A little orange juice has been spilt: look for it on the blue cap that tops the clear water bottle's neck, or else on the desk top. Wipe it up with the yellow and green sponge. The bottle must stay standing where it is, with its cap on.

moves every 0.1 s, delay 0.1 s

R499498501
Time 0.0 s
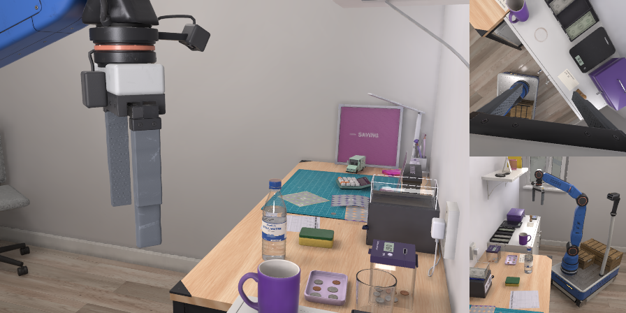C514 R469553374500600500542500409128

R502500507
R507502516500501499500
R514504529500503498500
R520506541501504497500
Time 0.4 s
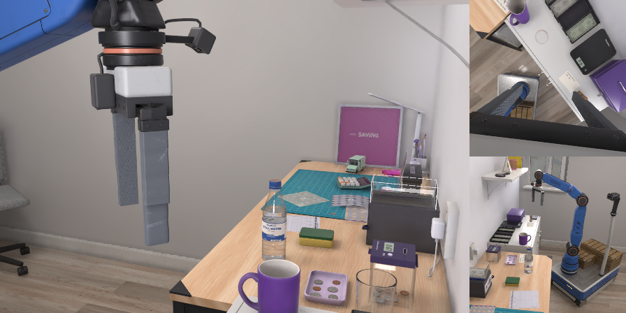C514 R472555380501600500540499408128

R525508549501504497500
R526509552501504497500
R527509552501505497500
R527509551502504496500
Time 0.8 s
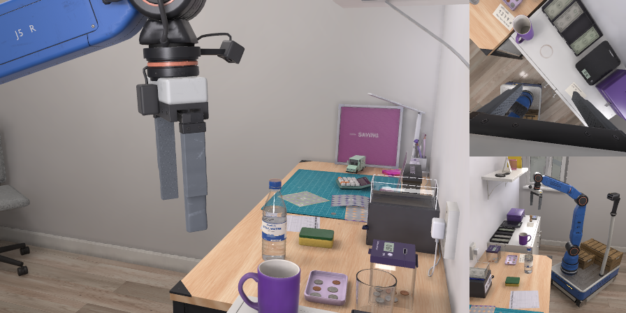C514 R483559400505600500534498406128

R528509551502504496500
R528510551502504496500
R529510551502504497500
R529510551502503497500
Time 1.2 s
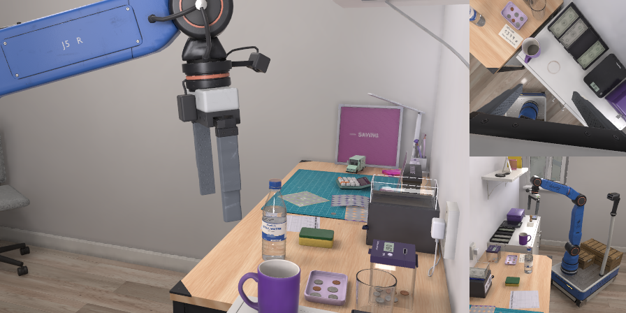C514 R495564420509600500528498404128

R529510551502503497500
R528509550501503496500
R528509550501504496500
R528510551502504496500
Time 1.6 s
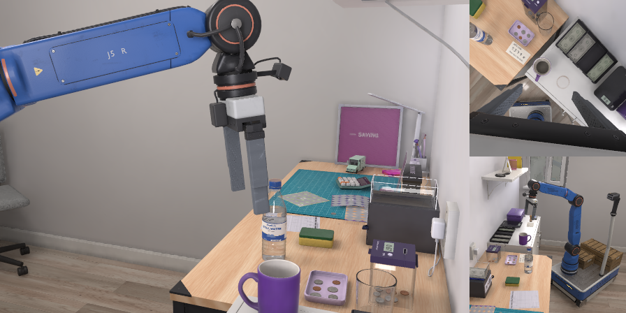C514 R507568440513599500524497403128

R528509552502504496500
R527509552501504497500
R526509552501505497500
R525509551502505497500
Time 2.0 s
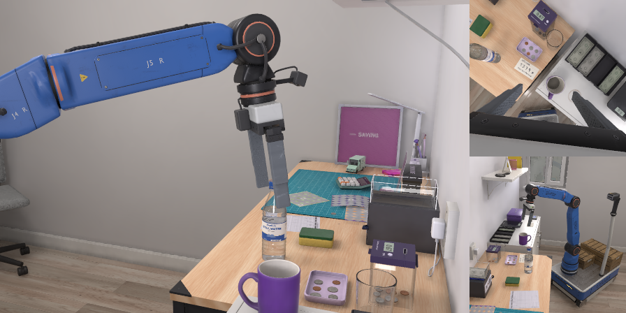C514 R519573461517599500517497402128

R525509552502505496500
R525510552501505496500
R524510552501505497500
R524510552502504497500
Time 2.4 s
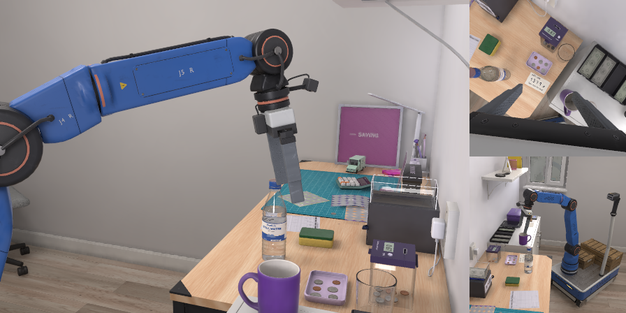C514 R529577482521598500510498400128

R524512552502504497500
R524513551502504497500
R524514550501504497500
R524515550501504496500
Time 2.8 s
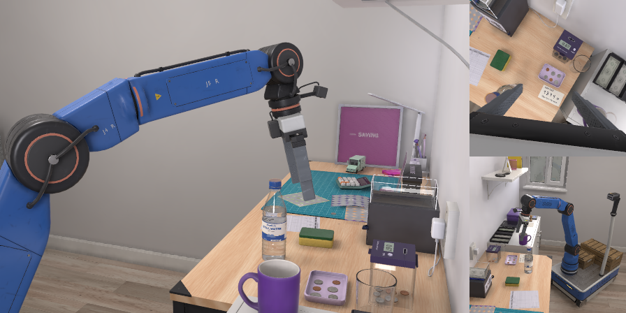C514 R540583503524597500504499400128

R525518550502504496500
R525519548502503496500
R525522547502503497500
R524523546502503497500
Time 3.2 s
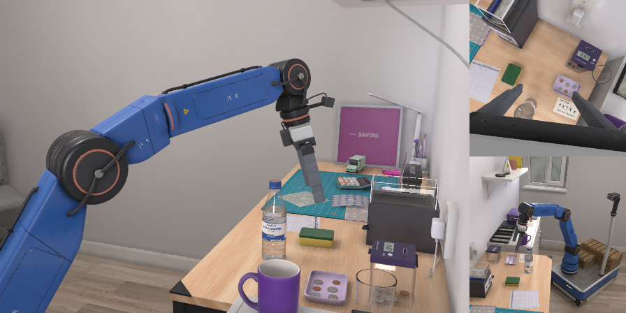C514 R550592523528596500498501400128

R523527546501504497500
R520528545501505498500
R517532543501506498500
R513533541501507499500
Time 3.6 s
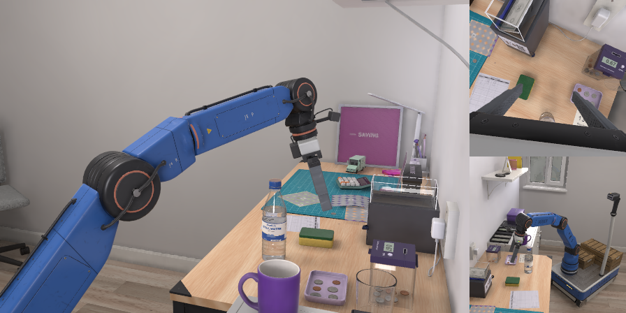C514 R559604541530595499491502400128

R508530534500507499500
R504524526500506500500
R500512514500504500500
R499504505
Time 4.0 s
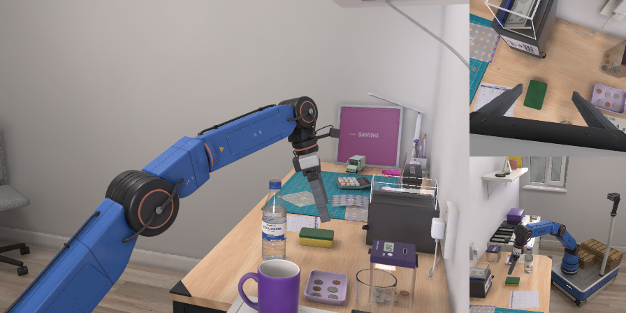C514 R561615552530595496483501402128

R499499501
hold
hold
hold
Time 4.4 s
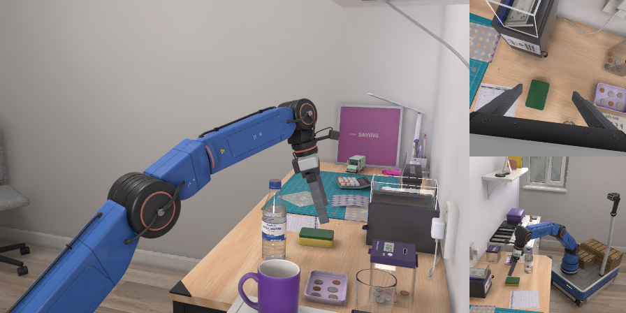C514 R561615553530595496483501402128

hold
R499496498
hold
R499496498
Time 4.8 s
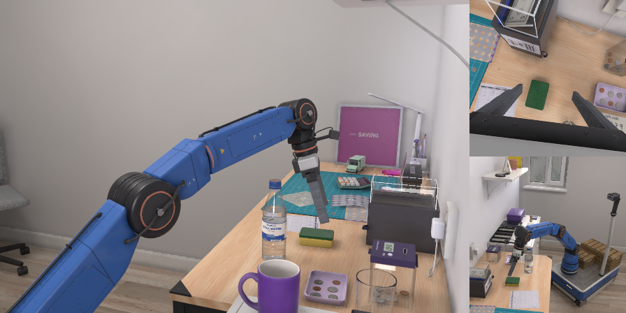C514 R561614553530595496483502402128

hold
hold
R499499500500500500460
R498505504500502500460
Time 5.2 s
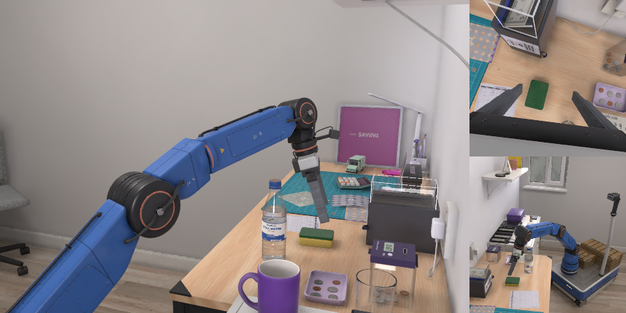C514 R561615552530595496483502402128

R497513509500504500460
R495525516499506500500
R494533519498507500460
R494536517499505500489
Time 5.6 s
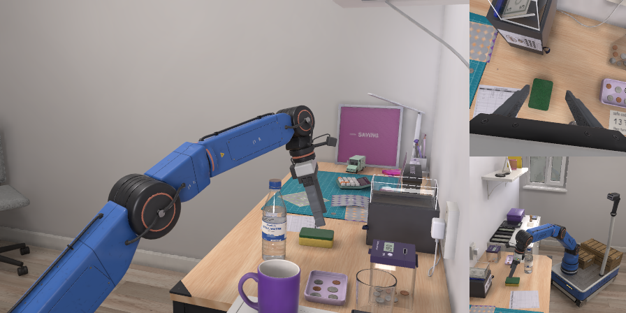C514 R560624558530595492475500403088

R496532510500503500500
R498523503
R499517500
R499507499
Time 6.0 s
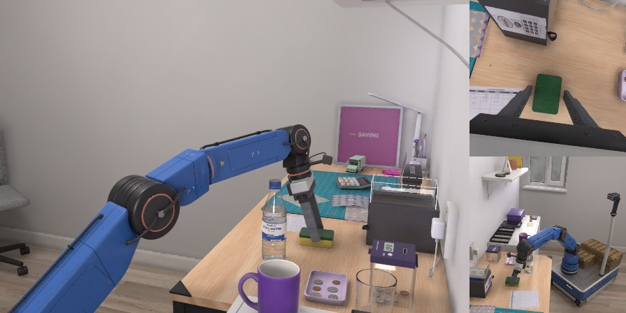C514 R559636561529595491473500404082

R499501499
hold
hold
R500497499500500500497
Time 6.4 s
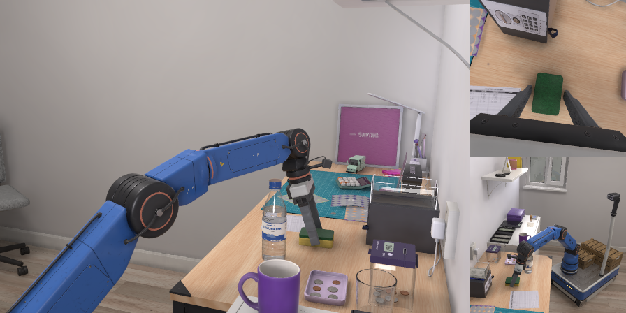C514 R559637561529595492473500404082

hold
hold
R499498500500500500497
hold
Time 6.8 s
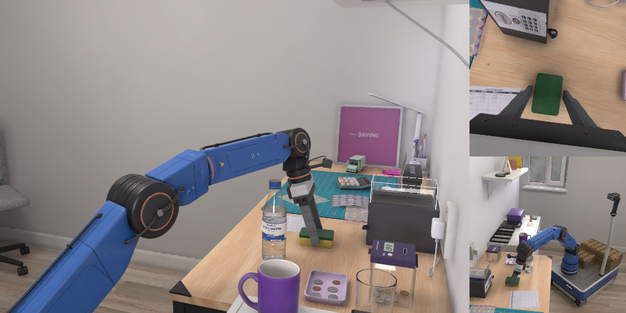C514 R559637561529595492473500404076

R499498499500500500497
hold
R499498499500500499497
hold
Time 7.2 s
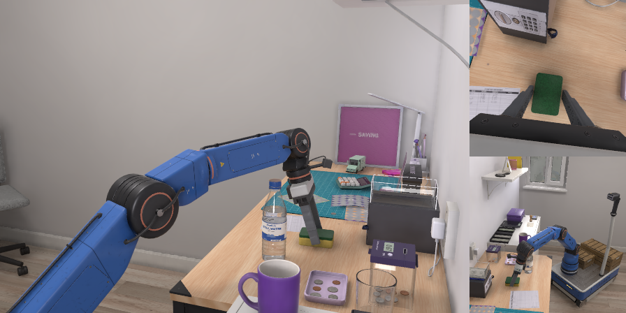C514 R559637561530595491473500404070

R499497500500500500497
hold
R500498500500500500497
hold
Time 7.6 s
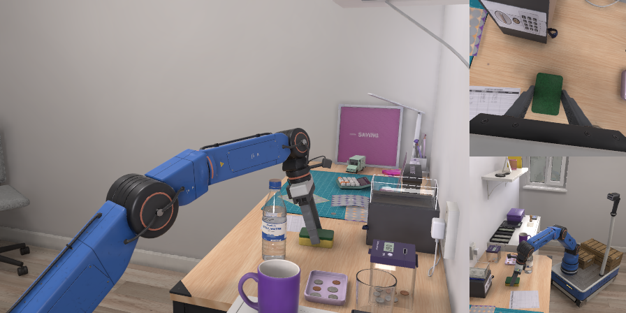C514 R559637561530595491473500404064

R500498499500500500497
hold
R499498499500500500497
R499498500
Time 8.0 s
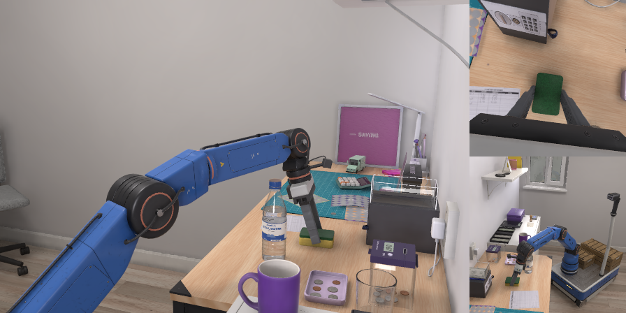C514 R559637561529595491473500404060

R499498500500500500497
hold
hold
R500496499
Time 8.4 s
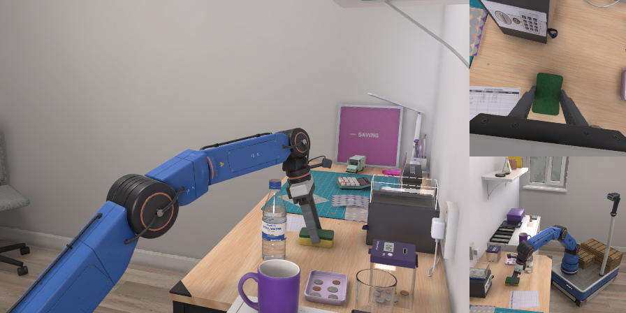C514 R559637561529595491473500404059

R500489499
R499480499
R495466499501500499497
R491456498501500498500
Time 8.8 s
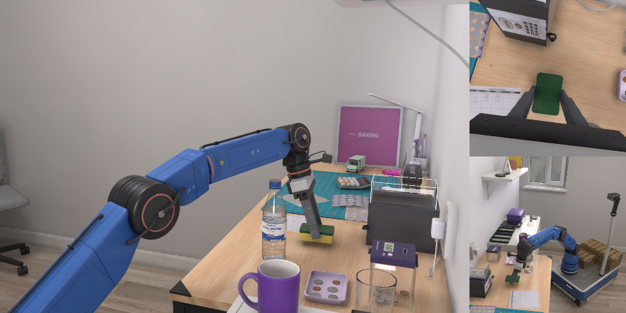C514 R558630561530595492473500404063

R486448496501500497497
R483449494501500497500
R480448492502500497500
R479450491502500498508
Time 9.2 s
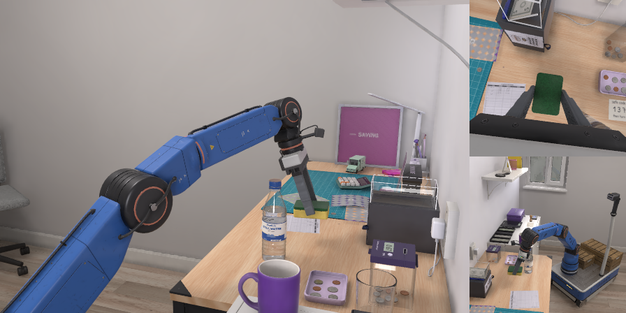C514 R552610559534594493473503404065

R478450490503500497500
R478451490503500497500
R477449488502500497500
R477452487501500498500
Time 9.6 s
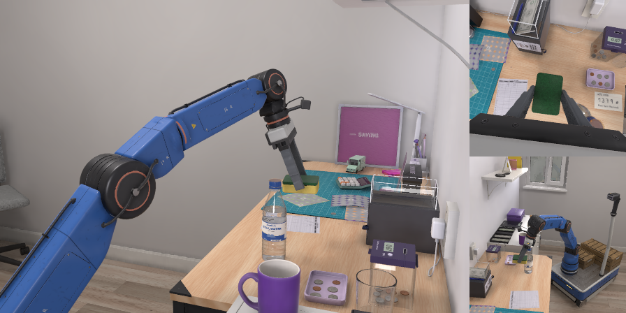C514 R543590555537593497473508404063

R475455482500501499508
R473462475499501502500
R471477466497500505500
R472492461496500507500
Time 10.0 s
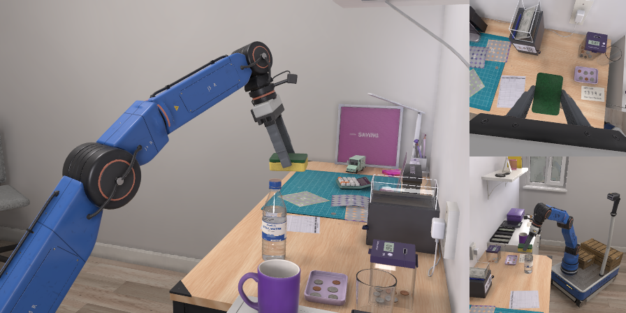C514 R533576545536593496472506404062

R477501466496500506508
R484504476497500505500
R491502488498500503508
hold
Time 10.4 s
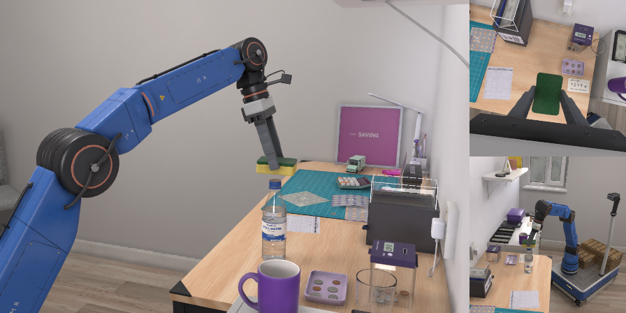C514 R526577535529595492473500404060

R499498499500500500508
hold
R499498500500500500508
hold
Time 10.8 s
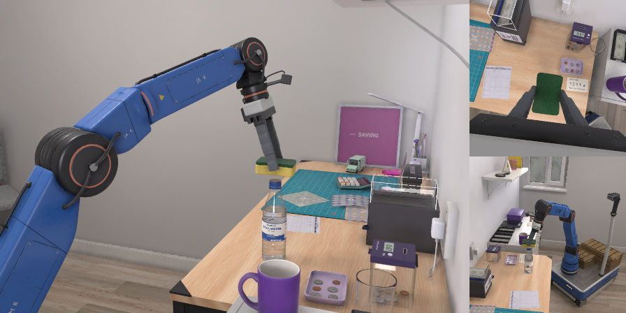C514 R526577535529595492472500404058

R499498500500500500508
hold
R499498499
R499503499
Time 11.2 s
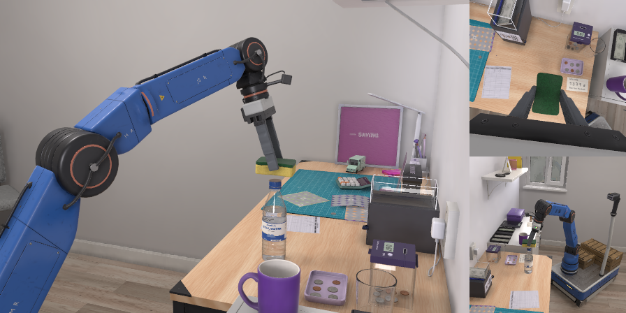C514 R526577535529595492472500404058

R498510499
R498513500
R498511500
R499506500
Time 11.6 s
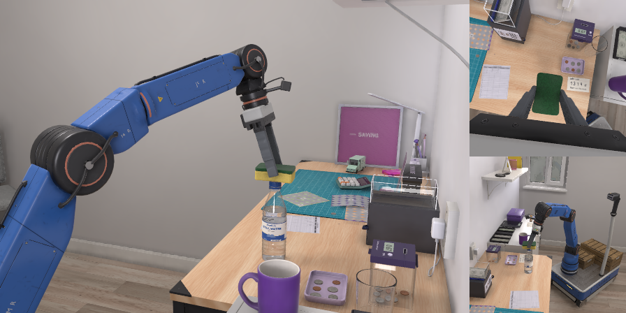C514 R525582535529595492472500404058

R499502499
hold
hold
hold
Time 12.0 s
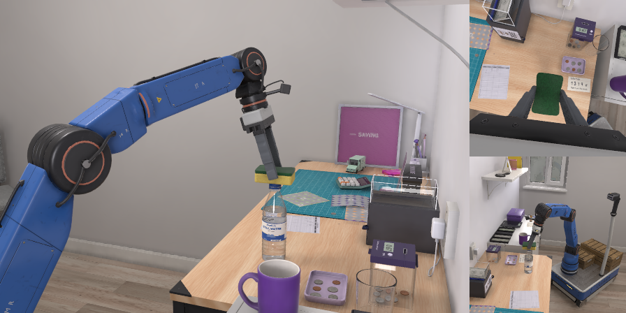C514 R525583535529595492472500404058

hold
hold
hold
hold
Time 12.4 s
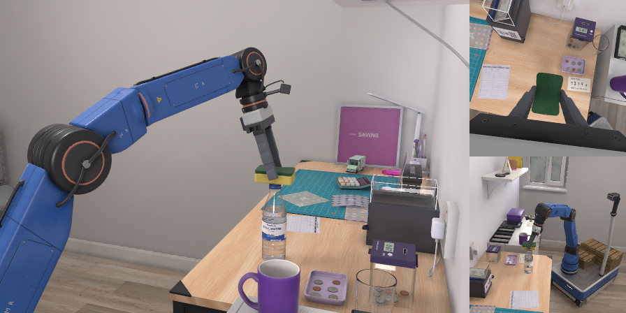C514 R525583535529595492472500404058

hold
R500497500
R500492500
hold
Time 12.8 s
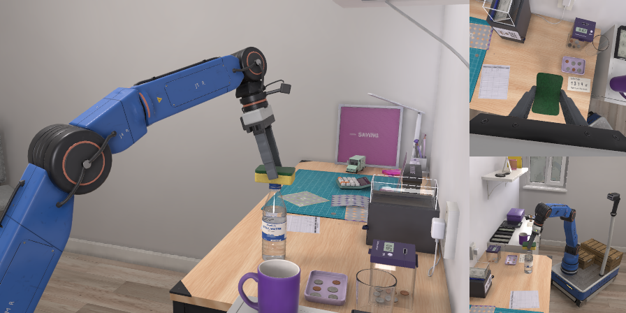C514 R525582535529595492472500404058

R499497499
R499502499
R499503499
R499502500
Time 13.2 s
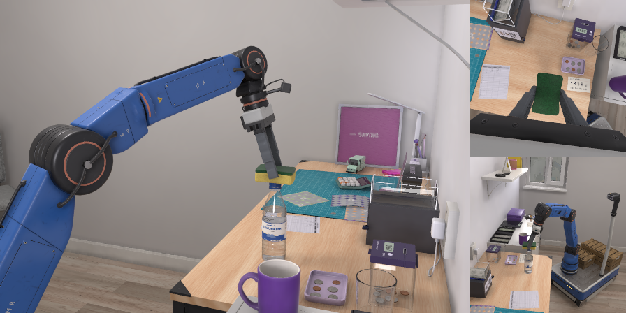C514 R525583535529595492472500404058

hold
hold
hold
hold
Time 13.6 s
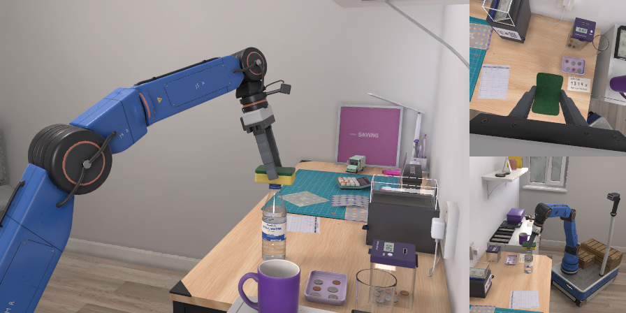C514 R525583535529595492472500404058

hold
hold
hold
hold
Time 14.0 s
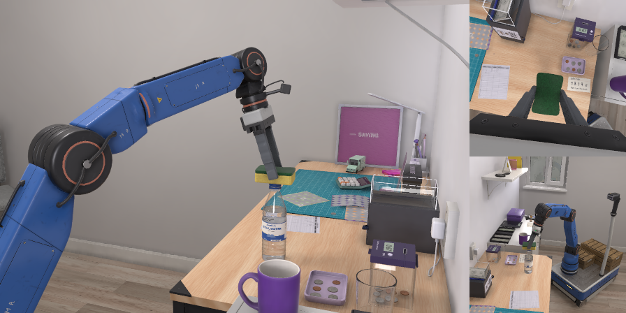C514 R525583535529595492472500404058

hold
hold
hold
R500492500
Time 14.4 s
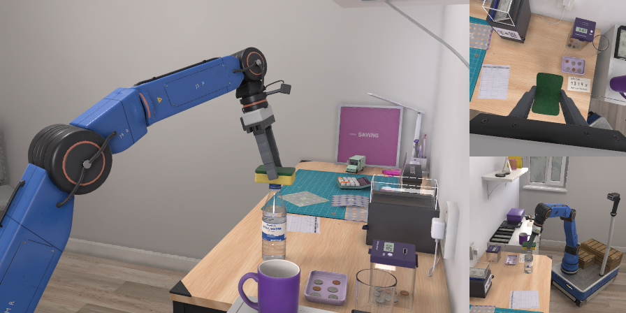C514 R525583535529595492472500404058

R501485502500500499500
R508479514501500497500
R516479528503500495500
R524492538504500494500
